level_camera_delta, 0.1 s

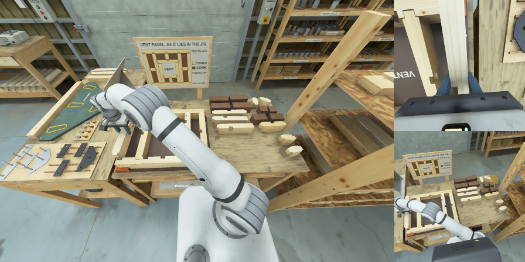R -412 598 457, 0 100 0, -100 0 -4, 37. Base. Head -2 52. Camera 718, 0 79 62, 100 0 0

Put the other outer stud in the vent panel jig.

R500502500500500500489 B500500500 E500499
